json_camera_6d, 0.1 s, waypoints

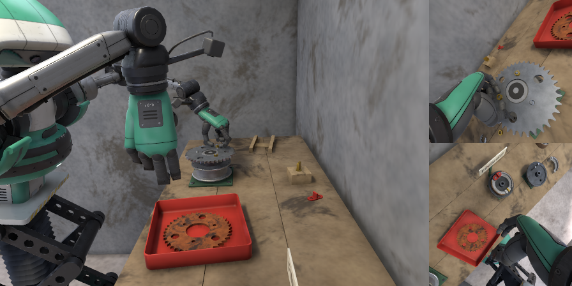R -78 30 523, 0 52 85, 10 85 -52, 39, tips 16 19 124, 24 74 125, 6 73 125, -10 40 66, -22 39 60. L 9 17 1007, 7 94 33, -88 -10 47, 9, tips 18 -29 106, 18 -64 108, 6 -43 73, -10 -39 64, -21 -39 59. Base. Camera 1249, -7 -95 -32
{"right": {"position": [-0.078, 0.030, 0.523], "rotation": [0.994, -0.088, 0.057, 0.105, 0.850, -0.516], "gripper": 0.039, "thumb": [0.016, 0.019, 0.124], "index": [0.024, 0.074, 0.125], "middle": [0.006, 0.073, 0.125], "ring": [-0.010, 0.040, 0.066], "little": [-0.022, 0.039, 0.060]}, "left": {"position": [0.009, 0.017, 1.007], "rotation": [-0.477, 0.318, -0.819, -0.876, -0.098, 0.471], "gripper": 0.009, "thumb": [0.018, -0.029, 0.106], "index": [0.018, -0.064, 0.108], "middle": [0.006, -0.043, 0.073], "ring": [-0.010, -0.039, 0.064], "little": [-0.021, -0.039, 0.059]}, "base": [0.000, 0.000, 0.000]}

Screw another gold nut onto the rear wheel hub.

{"right": {"position": [-0.078, 0.031, 0.523], "rotation": [0.993, -0.093, 0.071, 0.117, 0.848, -0.518], "gripper": 0.039, "thumb": [0.015, 0.019, 0.124], "index": [0.024, 0.073, 0.125], "middle": [0.006, 0.073, 0.125], "ring": [-0.010, 0.040, 0.065], "little": [-0.021, 0.039, 0.059]}, "left": {"position": [0.009, 0.017, 1.006], "rotation": [0.118, 0.316, -0.941, -0.991, 0.100, -0.090], "gripper": 0.010, "thumb": [0.018, -0.029, 0.106], "index": [0.018, -0.065, 0.108], "middle": [0.006, -0.043, 0.074], "ring": [-0.010, -0.039, 0.065], "little": [-0.021, -0.039, 0.059]}, "base": [0.000, 0.000, 0.000]}
